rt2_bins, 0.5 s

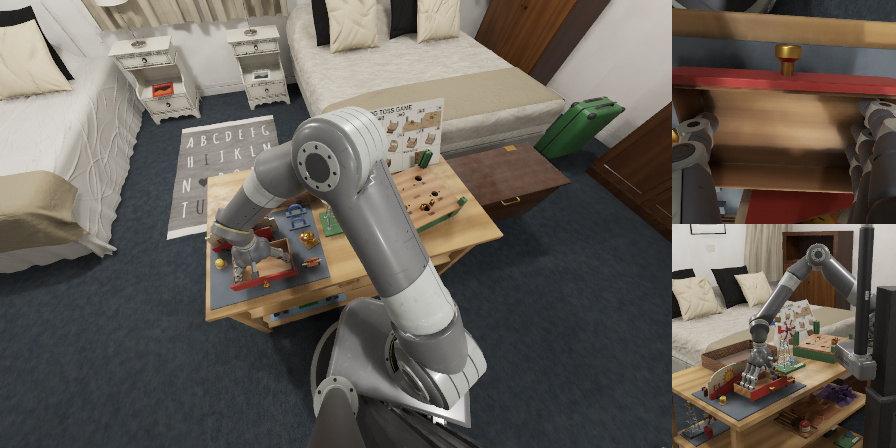R 231 501 75, 0 0 -100, -51 86 0, 150, tips 0 -86 178, 30 88 179, 0 88 179, -30 88 179. Camera 6 175 837, 51 13 -85, 25 -97 0

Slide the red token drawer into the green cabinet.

0 160 55 169 128 127 133 0 128 123 125 128 131 127 128 129 127 128 130 127
